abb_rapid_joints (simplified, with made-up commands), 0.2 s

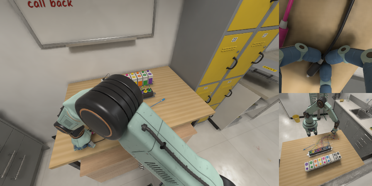R joints -46 40 93 -7 43 -118, 361 394 -1, -1 0 -100, -98 19 1, 10, tips 0 -16 132, 7 4 132, -13 7 132. Torso joints 291. Base. Camera 49 184 647, 68 -23 -70, -32 -95 0
MoveAbsJ [-46.2,39.6,93.3,-6.9,42.8,-117.7], v10, fine, tool0;
g_MoveTo 10.0;
Set_thumb [0.0,-15.8,131.9];
Set_index [7.3,4.4,132.1];
Set_middle [-12.7,7.5,132.1];
Set_torso [291.3];
Set_base [0.0,0.0,0.0];

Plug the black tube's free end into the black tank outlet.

MoveAbsJ [-46.1,39.8,93.1,-6.9,42.8,-117.7], v10, fine, tool0;
g_MoveTo 8.3;
Set_thumb [0.0,-16.3,132.4];
Set_index [3.3,2.4,133.1];
Set_middle [-13.6,7.1,132.5];
Set_base [0.1,0.1,0.0];
